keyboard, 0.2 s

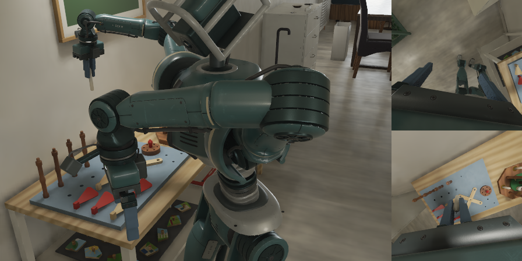R -417 439 1467, -11 99 9, 61 0 79, 13. L -143 455 609, 0 100 0, -36 0 93, 110. Base. Camera 1613, -1 42 91, 100 3 0

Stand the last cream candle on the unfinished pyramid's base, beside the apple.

R> x13 B -1 -1 -0.1
